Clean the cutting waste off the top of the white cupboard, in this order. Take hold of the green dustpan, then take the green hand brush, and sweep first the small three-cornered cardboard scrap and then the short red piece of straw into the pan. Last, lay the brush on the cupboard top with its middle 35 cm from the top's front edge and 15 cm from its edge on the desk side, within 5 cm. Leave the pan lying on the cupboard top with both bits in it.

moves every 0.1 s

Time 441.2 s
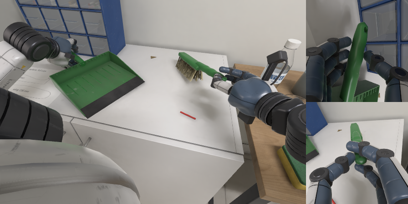C544 R545561339479523595597517517016t500488644i523493641m500522647r477501646e589524214 L419573394497557582539425553021t500520644i523482646m500481646r477488646e379574288

R489501528503500503500
R489501529503500504500 L499500500
R489501529503500504500
R488501529504500504500
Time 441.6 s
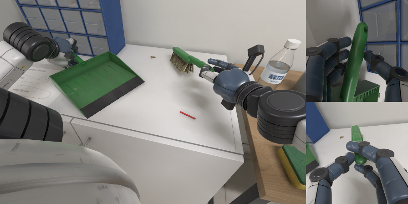C544 R540562351478518596596521518016t500488644i523493641m500522647r477501646e583532224 L419573394497557582539425553021t500520644i523482646m500481646r477488645e379574288

R488501528504500503500
R489501527503500503500
R490501524503500504500
R490502520503500504500 Lt500493498r500503499
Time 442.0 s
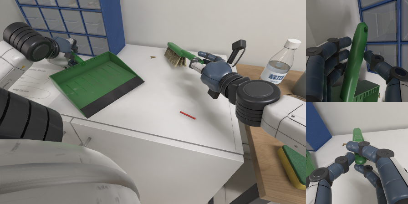C544 R536562363476513596595525520016t500488644i523493641m500521646r477501646e575541233 L419573394497557582538425553021t500520644i523482646m500481646r477488645e379574288

R492502514503499503500t500518492i500499500m500472488r500501500
R495501509502499502500
R498501504502500502500
hold
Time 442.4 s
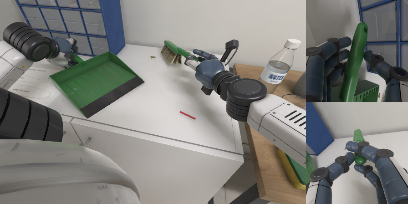C544 R533563367475509596594528521016t500488645i523492641m500521646r477501646e571547236 L419573394497557582539425553021t500520644i523482646m500481646r477488646e379574288

R499500500
hold
hold
hold
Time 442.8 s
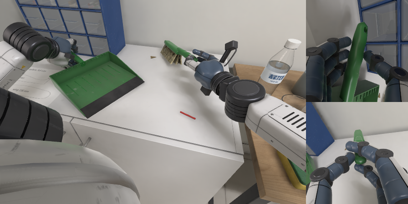C544 R533563367475509597594528521016t500488645i523492641m500521646r477501646e571548236 L419573394497557582539425553021t500520644i523482646m500481646r477488646e379574288

R497500499
R494500498501499500500
R490500496502497500500
R488501495502497501500
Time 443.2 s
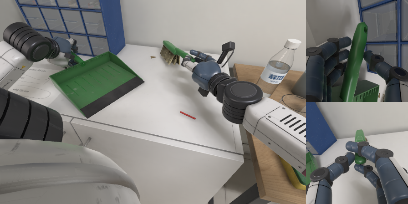C544 R530563366473507596593528524016t500488645i523492641m500521646r477501646e571549236 L419573394497557582539425553021t500520644i523482646m500481646r477488646e379574288

R487501495502497500500
R487500495502496499500
R487500495501496499500
R488500495501497499500t500519491r500502501
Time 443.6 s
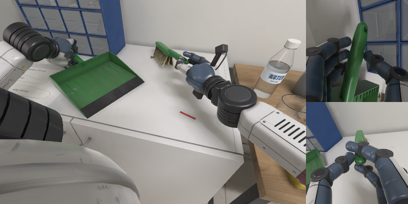C544 R524563364469506595592526529016t500488645i523492641m500521646r477501646e571551235 L419573394497557582539425553021t500520644i523482646m500481646r477488646e379574288

R490499497501497499500
R493499498501498499500
hold
hold
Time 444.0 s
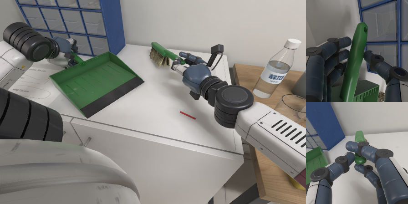C544 R522563364467506594592525531016t500488645i523492641m500521646r477501646e571551235 L419573394497557582539425553021t500520644i523482646m500481646r477488646e379574288

R500500499
hold
hold
R498500499500499500500
R496500498
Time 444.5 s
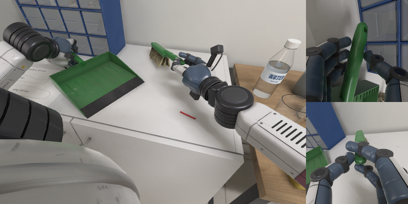C544 R521563363466506594592525531016t500488645i523492641m500521646r477501646e571551235 L419573394497557582539425553021t500520644i523482646m500481646r477488646e379574288

R494499498502498497500
R494499498504498492500
R496498498505498490500
R497495498505499490500
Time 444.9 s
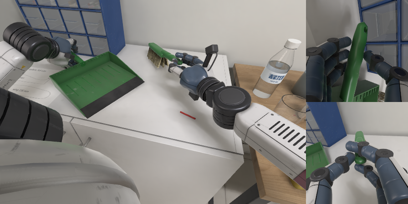C544 R519562362465505593593513534016t500488645i523492641m500521646r477501646e571551235 L419573394497557582539425553021t500520644i523482646m500481646r477488646e379574288

R498492498502499493500
R499489498500500496500
R500488497499501498500
R501489496498501499500
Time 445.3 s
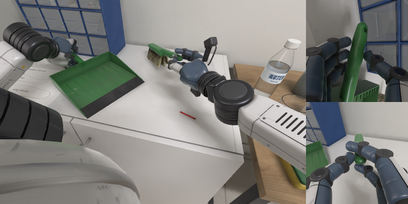C544 R519558361466508594594507534016t500488645i523492641m500521646r477501646e572544235 L419573394497557582539425553021t500520644i523482646m500481646r477488646e379574288

R502492493498501499500r500503501
R504494489498501499500
R505497485498501499500
R505498484498501499500
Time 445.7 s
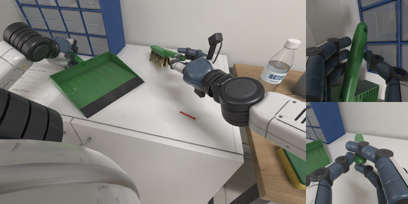C544 R521556356467511594594507532016t500488645i523492641m500521646r477501646e575535233 L419573394497557582539425553021t500520644i523482646m500481646r477488646e379574288

R505499484498501499500
R505499485498501500500
R505499488
R503499491499500499500
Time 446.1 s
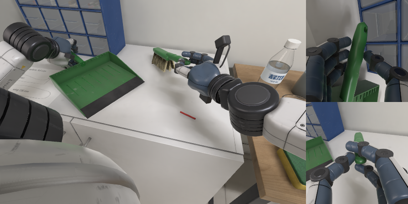C544 R523556350469514594595507531016t500488645i523492641m500522646r477501646e579530229 L419573394497557582539425553021t500520644i523482646m500481646r477488646e379574288

R501499495499500499500
hold
R500500500
hold
R500499499
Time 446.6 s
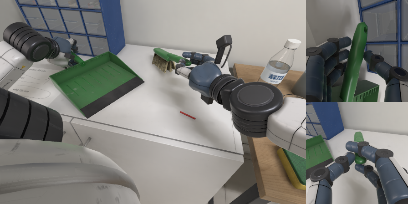C544 R523556350469515594595507530016t500488645i523492641m500522646r477502646e580528228 L419573394497557582539425553021t500520644i523482646m500481646r477488646e379574288

R501499495
R503499490
R505500483500500499500
R507500477
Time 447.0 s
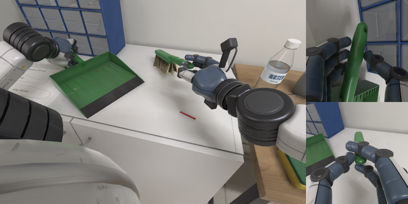C544 R524556344469515594595506530016t500488645i523492641m500522646r477502646e582527225 L419573394497557582539425553021t500520644i523482646m500481646r477488646e379574288

R509499472498500498500
R511500469497500498500
R511499468496501499500
R511499468496501499500
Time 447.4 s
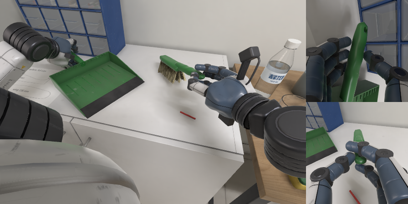C544 R529556331471520593596506529016t500488645i523492641m500522646r477502646e588520215 L419573394497557582539425553021t500520644i523482646m500481646r477488646e379574288

R510499469496501498500
R511499469496501499500
R511500470496501499500
R510500474496501500500r500500501
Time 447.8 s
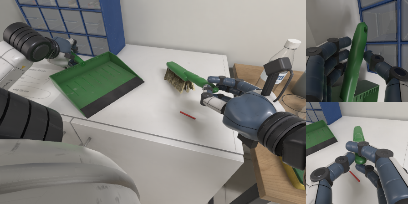C544 R534556318473525593596506527016t500488645i523492641m500522646r477503647e591513204 L419573394497557582539425553021t500520644i523482646m500481646r477488646e379574288

R506500489496501502500
R504501503496502504500
R510504509497506505500
R517506507499509504500
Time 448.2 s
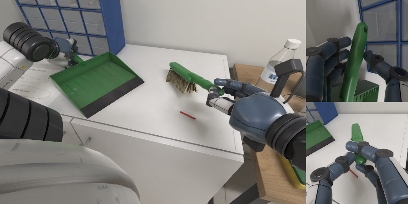C544 R537557318477528593597512521015t500488645i523492641m500522647r477503648e592511202 L419573394497557582539425553021t500520644i523482646m500481646r477488646e379574288

R519507504500510502500
R516506502499508501500m500472488r500499499
R509503501499505500500
R504501500
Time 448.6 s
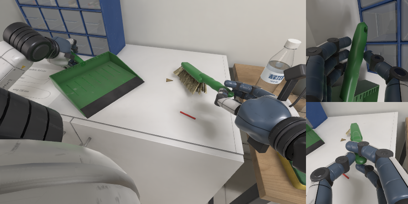C544 R543559319485528595598514512015t500489645i523492641m500522647r477503647e592512202 L419573394497557582539425553021t500520644i523482646m500481646r477488646e379574288

hold
hold
R500501500
hold
R500501500e499501500 L501501500e500499500
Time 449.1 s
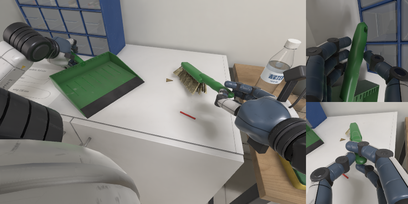C544 R543560319485528595598514511015t500489644i523492641m500522647r477503647e592512202 L419573394497557582539425553021t500520644i523482646m500481646r477488646e379575288

R500501500e498501499 Le499498499
Re497500498 Le499498499
R500502500e495499498 Le499498499
Re494499497 L500501499500500501500e499497498
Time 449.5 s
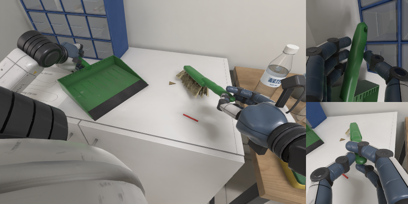C544 R547566322485528595598514511015t500489644i523492641m500522647r477503647e595519204 L423580396497557582539425553021t500520644i523482646m500481646r477488646e382580290

Re492499497 L499501499e499497498
Re491499496 Le499496498
Re490499495 Le500496497
Re489500494 Le500495497
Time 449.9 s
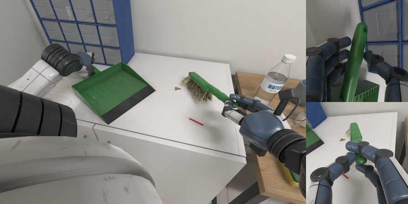C544 R555576326485528595598514512015t500489644i523492641m500522647r477503647e599529207 L431590401496557582539425553021t500520644i523482646m500481646r477488646e390588294

Re488500494 Le500495496
Re487499494 L500500500e500495496
R500501499e487499494 Le501494496
R500500499e487499494 Le501494496
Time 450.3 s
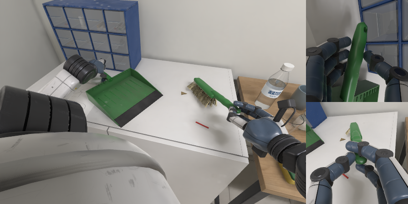C544 R563587331485528595598514511015t500489644i523492641m500522647r477503647e602540209 L439601406496557582539425553021t500520644i523482646m500481646r477488646e398596297

Re487499495 L500499499t500493497r500502500e501495495
R500499500e489499496 L500499499501500499500e502495496
Re491499496 L500499500e501496496
Re493498497 L500499500e501497497
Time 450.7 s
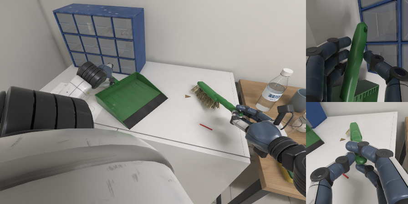C544 R569594334485528595598514511015t500489644i523492641m500522647r477503647e603548210 L445608409497556582539425553021t500520644i523482646m500481646r477488646e404601299

R500498500 Le501498498
hold
hold
R497500501500503499500 L503499498500500500500
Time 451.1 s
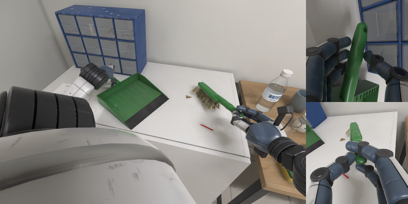C544 R570595335486528595598514511015t500489644i523492641m500522647r477503647e603549210 L446609409496557582539425553021t500520644i523482646m500481646r477488646e405602299

R491500502499505498500 L506498496499498500500
R483502504498508496500 L510499492499495500500
R478504506498512495500 L512499488499492501500
R475506506498514495500 L511499486499489500500r500503498
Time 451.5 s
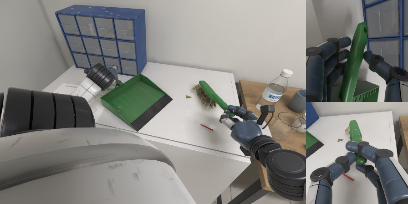C544 R563597337500530595600509497015t500489644i523492641m500522647r477503647e599543218 L450609405489558581535426558021t500519644i523482646m500481646r477488646e409604301

R476507504498514495500 L509499485500486499500
R480507499499511495500 L508500485500486500500e517510508
R484507494500508497500 L508499485500486500500e516507510
R488507490502505498500 L508498485500486499500
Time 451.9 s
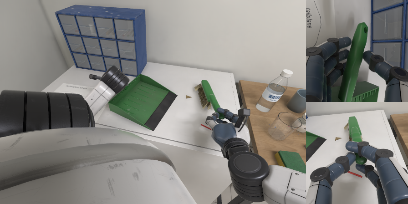C544 R555600336515530594599504483015t500489644i523492641m500522647r477503647e593543228 L453609399473558577523427564021t500519644i523482646m500481646r477488646e416609304

R491507488502504499500 L509499484500487499500
R492507487502503500500 L510500484500487500500
R493506487503503500500 L510499484501487500500e527513506
R493506488503502499500 L510499484501487500500e544523496
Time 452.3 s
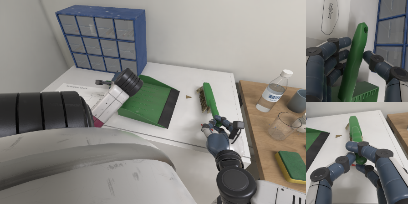C544 R552603330519525595598504479015t500489644i523492641m500522647r477503647e592548228 L457609392459558571510426567021t500519644i523482646m500481646r477488646e425613307

R493506489502502499500 L510500483500486500500e568533483
R495505492501502500500 L511501483500487500500e579531476
R497503494501501500500 L512501483500488500500e572521477
L509500487500491500500e551510484
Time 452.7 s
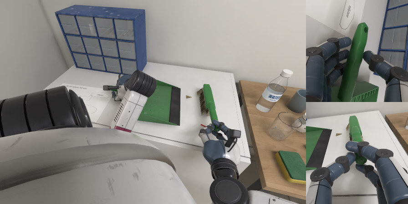C544 R550604327521523595597504477015t500489644i523492641m500522647r477503647e592552228 L461609385448559562498427568021t500519644i523482646m500481646r477488646e454625299

R499500499 L506499492500494500500e532504490
L503500496e516501495
hold
L500500500
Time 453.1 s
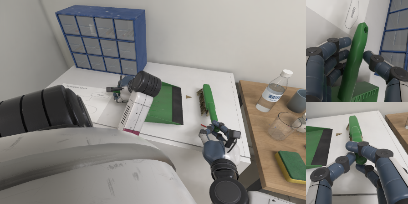C544 R550604327521523595597504478015t500489644i523492641m500522647r477503647e592552228 L462609383446559560496427568021t500519644i523482646m500481646r477488646e462626296

hold
hold
Rt500517492m500472488r500498500
hold
L499499501
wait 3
Rt500488500i500507501m500508500r500507500
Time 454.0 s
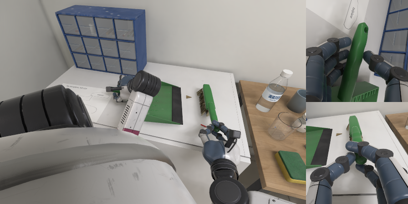C544 R550604327521523595597504478015t500489644i523492641m500522647r477503648e592552228 L462609384446559560496427568021t500519644i523482646m500481646r477488646e462626297

Rt500491498i500506500r500506500
Rt500492497i500506500
Rt500490499i500507501m500506500r500506499
Rt500496501i500509502m500501500r500506499
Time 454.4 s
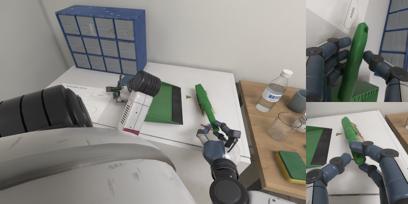C544 R550604327521523595597504477032t500480642i523499642m500530647r477510648e592552228 L462609384446559560496427568021t500519644i523482646m500481646r477488646e462626297

Rt500498502i500509502m500498500r500507499
Rt500501502i500509502r500509501
Ri500510502r500509501
Rt500500501i500510502r500509500
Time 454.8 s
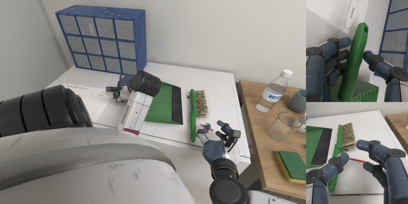C544 R550604327521523595597504477033t500477645i523509644m500528647r477519647e592552228 L462609384446559560496427568021t500519644i523482646m500481646r477488646e462626297

Ri500510502r500508500
Ri500510502r500508500
Ri500510501r500506500
Ri500510501
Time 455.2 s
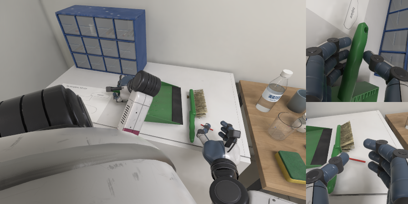C544 R550604327521523595597504477033t500477645i523521646m500528647r477527647e592552228 L462609384446559560496427568021t500519644i523482646m500481646r477488646e462626297

Ri500508500r500502499e504516491
Re506534481
Ri500503500e505543477 L500500499
Re501544477
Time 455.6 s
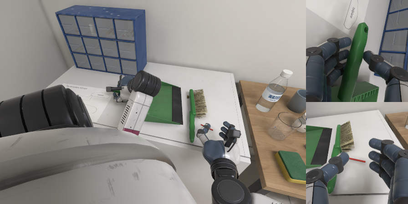C544 R550604327521524595597504477033t500477645i523529646m500528647r477529646e593563222 L462609384446559560496427568021t500519644i523482646m500481646r477488646e462626297

Re497545477
Re493544478 L500499500501500500500
Re489543479
R499501500500500500500e488534485
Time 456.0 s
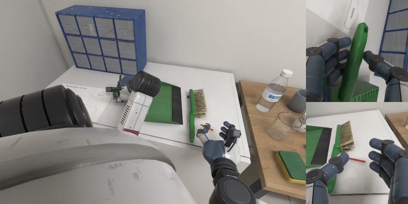C544 R550604327521524595597504477033t500477645i523529647m500528647r477529646e591582213 L462609383446559560496427568021t500519644i523482646m500481646r477488646e462626296

R495501500497500498500e491515497
R489501501493500496500
R483501502489500494500
R480502503485500493500
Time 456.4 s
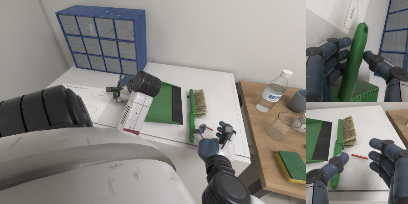C544 R546605328523532592597497477033t500477645i523529647m500528647r477529646e588583216 L462609383446558560496427568021t500519644i523482646m500481646r477488646e462626296

R478502503483500492500
R478503503483500491500
R478503503483500491500
R479503502484501492500
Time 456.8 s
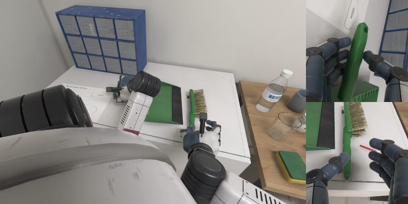C544 R537607329528550582596479480033t500477645i523529647m500528647r477529646e582575230 L462609383445559560496427568021t500519644i523482646m500481646r477488646e462626296

R481505502486501493500e479495523
R486507502489500495500e481505514
R493508501494500498500e488511505
R498506500e494510500
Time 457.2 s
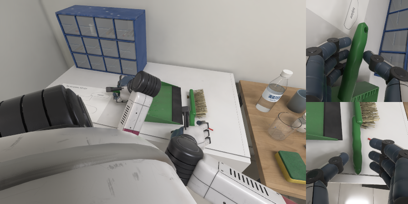C544 R531610329532560573594469484033t500477645i523529647m500528647r477529646e575575237 L462609383446559560496427568021t500519644i523482646m500481646r477488646e462626296

R499503500e498506499
R500501500500500500500e499502499
hold
hold
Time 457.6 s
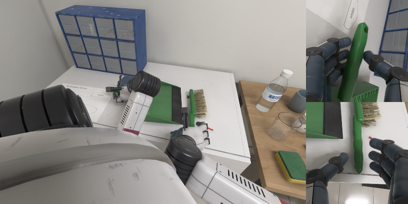C544 R531611329532560573594469484033t500477645i523529647m500528647r477529646e574577236 L462609383446558560496427568021t500519644i523482646m500481646r477488646e462626296

R501502500
R502505501
R503508502
R504510503
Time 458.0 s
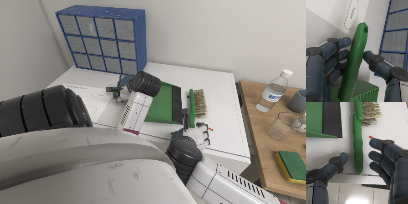C544 R531613330532560573594469484033t500477645i523529647m500528647r477529646e574577236 L462609383446559560496427568021t500519644i523482646m500481646r477488646e462626296

R505511503
R504511503
R503509502
R502506502
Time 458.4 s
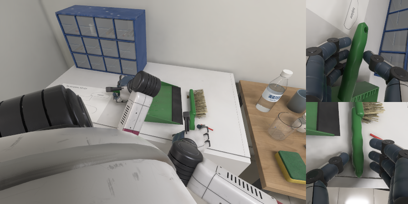C544 R533617331532560573594469484033t500477645i523529647m500528647r477529646e574579235 L462609383446559560496427568021t500519644i523482646m500481646r477488646e462626296

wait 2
R500500500
hold
Rt500509500m500491500
Rt500510500m500492500
